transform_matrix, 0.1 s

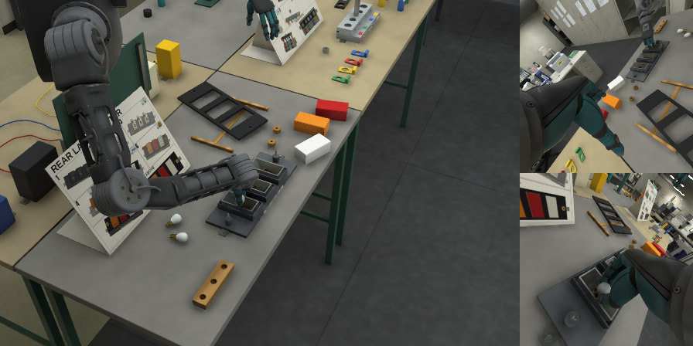R 382 -149 56, -1 -1 -100, 10 100 -1, 19, tips 14 28 124, 24 61 125, 6 62 125, -10 41 58. L 465 399 297, 0 0 -100, -53 85 0, 96, tips 15 12 123, 21 -106 124, 4 -106 125, -13 -107 122. Base. Camera 381 -1402 1280, 3 74 -67, 100 -5 0
right matrix: -0.995 0.099 -0.006 0.382 0.099 0.995 -0.006 -0.149 0.005 -0.007 -1.000 0.056; gripper: 0.019; thumb: 0.014 0.028 0.124; index: 0.024 0.061 0.125; middle: 0.006 0.062 0.125; ring: -0.010 0.041 0.058
left matrix: -0.847 -0.531 0.001 0.465 -0.531 0.847 0.000 0.399 0.000 0.000 -1.000 0.297; gripper: 0.096; thumb: 0.015 0.012 0.123; index: 0.021 -0.106 0.124; middle: 0.004 -0.106 0.125; ring: -0.013 -0.107 0.122
base: 0.000 0.000 0.000

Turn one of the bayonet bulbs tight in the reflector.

right matrix: -0.922 0.388 -0.003 0.381 0.388 0.922 0.003 -0.149 0.004 0.002 -1.000 0.057; gripper: 0.004; thumb: 0.017 0.046 0.119; index: 0.023 0.054 0.123; middle: 0.006 0.054 0.122; ring: -0.010 0.042 0.056
left matrix: -0.847 -0.531 0.000 0.465 -0.531 0.847 0.001 0.399 -0.001 0.001 -1.000 0.297
